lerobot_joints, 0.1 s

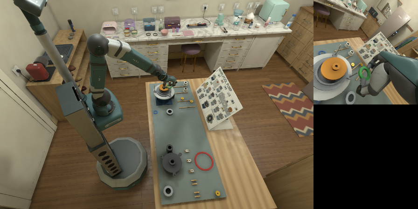R joints 12 7 128 8 -1, 523 -85 1106, 0 -1 -100, 98 -20 0, 21, tips 16 22 107, 17 71 107, 6 45 63. Torso joints 720. Base. Camera 6 -718 1921, 34 53 -78, 84 -54 0
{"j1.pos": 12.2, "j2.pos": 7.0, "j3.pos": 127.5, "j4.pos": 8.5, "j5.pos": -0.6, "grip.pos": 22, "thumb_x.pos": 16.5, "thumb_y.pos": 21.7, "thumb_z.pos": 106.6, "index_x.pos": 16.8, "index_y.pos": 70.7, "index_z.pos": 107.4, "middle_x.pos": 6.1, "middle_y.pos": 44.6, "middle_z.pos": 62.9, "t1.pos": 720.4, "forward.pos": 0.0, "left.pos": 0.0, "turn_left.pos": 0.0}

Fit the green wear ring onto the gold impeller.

{"j1.pos": 5.7, "j2.pos": 6.2, "j3.pos": 126.7, "j4.pos": 10.2, "j5.pos": 0.1, "grip.pos": 6, "thumb_x.pos": 17.2, "thumb_y.pos": 32.3, "thumb_z.pos": 103.2, "index_x.pos": 18.0, "index_y.pos": 60.1, "index_z.pos": 103.8, "middle_x.pos": 6.1, "middle_y.pos": 44.7, "middle_z.pos": 62.8, "t1.pos": 720.3, "forward.pos": 0.0, "left.pos": 0.0, "turn_left.pos": 0.0}
